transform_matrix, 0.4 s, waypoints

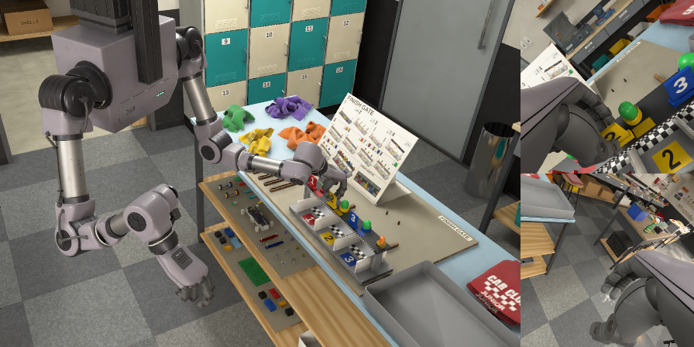R 481 -330 324, 0 0 -100, 100 0 0, 43, tips 15 18 124, 23 76 125, 5 76 125, -11 40 65, -27 38 59. L 536 369 182, 2 6 -100, -54 -84 -6, 18, tips 14 -31 124, 22 -64 125, 5 -63 125, -11 -40 65, -27 -37 59. Base. Camera 979 -952 1203, -40 72 -57, 86 51 4
right matrix: 0.001 1.000 -0.003 0.481 1.000 -0.001 -0.002 -0.330 -0.002 -0.003 -1.000 0.324; gripper: 0.043; thumb: 0.015 0.018 0.124; index: 0.023 0.076 0.125; middle: 0.005 0.076 0.125; ring: -0.011 0.040 0.065; little: -0.027 0.038 0.059
left matrix: 0.842 -0.540 0.017 0.536 -0.540 -0.840 0.061 0.369 -0.018 -0.061 -0.998 0.182; gripper: 0.018; thumb: 0.014 -0.031 0.124; index: 0.022 -0.064 0.125; middle: 0.005 -0.063 0.125; ring: -0.011 -0.040 0.065; little: -0.027 -0.037 0.059
base: 0.000 0.000 0.000

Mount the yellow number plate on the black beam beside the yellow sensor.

right matrix: 0.001 1.000 -0.003 0.481 1.000 -0.001 -0.002 -0.331 -0.002 -0.003 -1.000 0.324; gripper: 0.042; ring: -0.012 0.040 0.065
left matrix: 0.842 -0.540 0.017 0.536 -0.540 -0.840 0.061 0.369 -0.018 -0.061 -0.998 0.228; thumb: 0.014 -0.030 0.125; index: 0.022 -0.064 0.126; ring: -0.011 -0.040 0.066
